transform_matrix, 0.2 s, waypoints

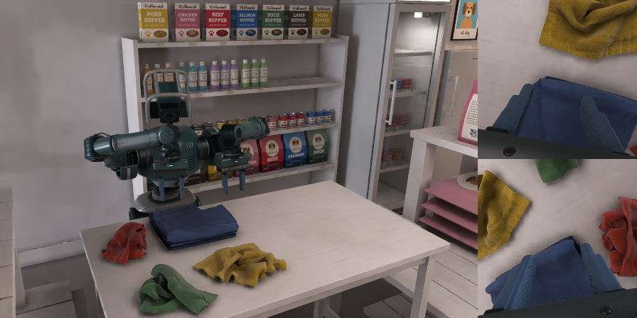R 537 -159 1133, 16 -5 -99, -35 -94 -1, 54. L 540 74 1114, 14 0 -99, 3 -100 0, 56. Base. Camera 1821 -563 1723, -84 43 -33, 45 89 1
right matrix: 0.924 -0.346 0.160 0.537 -0.343 -0.938 -0.047 -0.159 0.167 -0.012 -0.986 1.133; gripper: 0.054
left matrix: 0.990 0.026 0.138 0.540 0.026 -1.000 0.002 0.074 0.138 0.002 -0.990 1.114; gripper: 0.056
base: 0.000 0.000 0.000

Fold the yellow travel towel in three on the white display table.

right matrix: 0.922 -0.352 0.160 0.545 -0.349 -0.936 -0.046 -0.156 0.166 -0.013 -0.986 1.123
left matrix: 0.982 0.127 0.137 0.544 0.128 -0.992 -0.001 0.078 0.136 0.019 -0.991 1.105; gripper: 0.053
